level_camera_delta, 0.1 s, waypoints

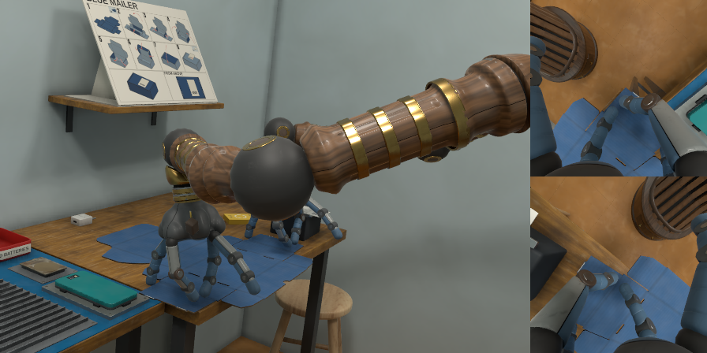R 121 473 1423, 22 97 -14, -56 0 -83, 11, tips 0 -15 179, 140 0 161, 0 15 179, -137 0 162. L -80 474 1047, 21 97 -15, -59 0 -81, 10, tips 0 15 179, 140 0 161, 0 -15 179, -136 0 163. Base. Camera 1309, 2 21 98, 99 -11 0

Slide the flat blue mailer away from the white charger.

R511500492499493500499t500500500i500500500m500500500r498500499 L508501493499494500501i500500500m500500500r495499498 B500499500
